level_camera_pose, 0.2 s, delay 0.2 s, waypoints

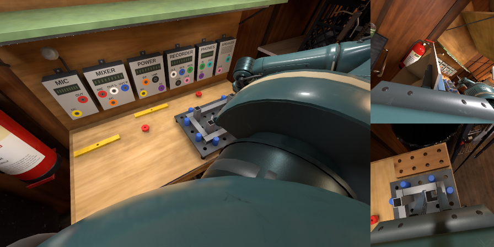R 274 411 480, 42 88 23, 49 0 -87, 25. L -554 142 -309, -6 1 100, 88 -48 6, 3. Base. Head -49 48. Camera 550, 0 74 67, 100 0 0
R568603370542588523549500413025 L362535173494501600588452506003 B500500500 E500500

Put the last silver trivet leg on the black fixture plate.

R568603370541588523549500413000 L361535173494500600587451505000
